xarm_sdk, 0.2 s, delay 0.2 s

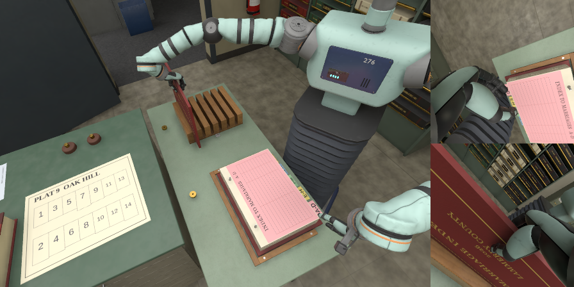R 311 -644 1069, 0 0 -100, -87 50 0, 5, tips 13 30 104, 18 46 105, 5 47 105. L 546 123 1109, -20 -76 -62, 18 -65 74, 30, tips 12 -18 104, 17 -60 105, 3 -60 105. Base. Camera 860 62 1736, -45 -43 -78, -60 80 -9
right.set_servo_cartesian([311.3, -644.3, 1069.0, 179.9, 0.2, -120.1])
right.set_gripper_position(49)
right.move_thumb(13.1, 29.5, 103.8)
right.move_index(17.7, 46.5, 105.1)
right.move_middle(4.5, 47.1, 104.9)
left.set_servo_cartesian([546.2, 123.2, 1108.8, 130.1, 15.6, -2.2])
left.set_gripper_position(312)
left.move_thumb(12.5, -18.3, 104.2)
left.move_index(17.5, -60.5, 105.0)
left.move_middle(3.5, -60.4, 105.0)
base.move(0.0, 0.0, 0.0)

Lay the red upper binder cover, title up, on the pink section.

right.set_servo_cartesian([315.0, -635.9, 1133.2, 180.1, 0.2, -120.1])
right.set_gripper_position(0)
right.move_thumb(18.8, 66.5, 80.9)
right.move_index(16.3, 21.1, 91.0)
right.move_middle(4.4, 34.5, 97.6)
left.set_servo_cartesian([545.3, 124.7, 1109.2, 130.0, 15.5, -2.2])
left.move_thumb(12.5, -17.9, 104.1)
left.move_index(17.4, -60.1, 105.1)
left.move_middle(3.5, -60.6, 105.1)
